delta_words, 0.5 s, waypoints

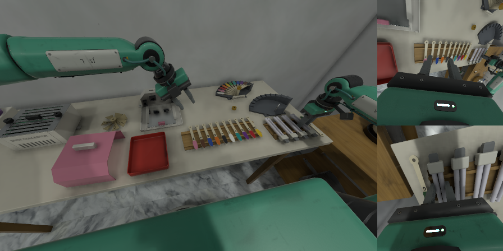R 557 458 407, 0 100 0, -98 0 -22, 25. L -8 311 387, 47 88 10, 86 -48 18, 40. Base. Head -12 49. Camera 482, 0 75 66, 100 0 0

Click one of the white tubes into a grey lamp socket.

R down 1 ccw 1 close 6 L right 45 up 34 away 57 tipaway 3 tipright 15 B500501500 E501500
